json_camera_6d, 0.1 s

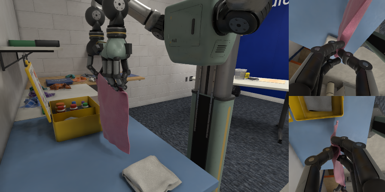R -196 -91 714, 0 96 27, 85 -14 50, 0, tips 0 -7 145, 23 -3 143, 0 8 149, -23 -5 144. L -86 -36 541, 0 96 27, 53 -23 82, 0, tips 0 11 143, 23 8 143, 0 -7 149, -23 4 143. Base. Camera 412, 1 -96 -28
{"right": {"position": [-0.196, -0.091, 0.714], "rotation": [-0.519, -0.233, 0.822, 0.855, -0.141, 0.500], "gripper": 0.000, "thumb": [0.000, -0.007, 0.145], "index": [0.023, -0.003, 0.143], "middle": [0.000, 0.008, 0.149], "ring": [-0.023, -0.005, 0.144]}, "left": {"position": [-0.086, -0.036, 0.541], "rotation": [-0.847, -0.146, 0.512, 0.532, -0.227, 0.816], "gripper": 0.000, "thumb": [0.000, 0.011, 0.143], "index": [0.023, 0.008, 0.143], "middle": [0.000, -0.007, 0.149], "ring": [-0.023, 0.004, 0.143]}, "base": [0.000, 0.000, 0.000]}

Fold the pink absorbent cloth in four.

{"right": {"position": [-0.192, -0.078, 0.717], "rotation": [-0.518, -0.234, 0.823, 0.855, -0.140, 0.499], "gripper": 0.000, "thumb": [0.000, 0.009, 0.137], "index": [0.023, -0.004, 0.143], "middle": [0.000, -0.008, 0.142], "ring": [-0.023, -0.007, 0.142]}, "left": {"position": [-0.082, -0.023, 0.544], "rotation": [-0.846, -0.146, 0.512, 0.532, -0.226, 0.816], "gripper": 0.000, "thumb": [0.000, 0.000, 0.138], "index": [0.023, 0.008, 0.143], "middle": [0.000, 0.007, 0.142], "ring": [-0.023, 0.005, 0.143]}, "base": [0.000, 0.000, 0.000]}
